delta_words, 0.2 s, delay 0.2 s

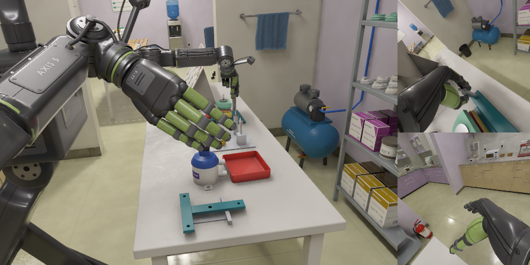R 8 169 444, 70 66 28, 36 0 -93, 96, tips 15 -12 123, 21 106 124, 4 106 125, -13 107 122, -28 104 102. L 137 402 1301, 4 100 2, -22 3 -98, 8, tips 9 -31 124, 26 -51 125, 9 -58 126, -10 -43 61, -21 -41 56. Base. Camera 497, -2 41 91, 100 6 0

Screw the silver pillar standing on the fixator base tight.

R right 0 tipaway 0t500500500i500500500r500500500 L left 1 tipaway 0 open 10t506506500i502493500m493499499r500500500l500500500 B500500500
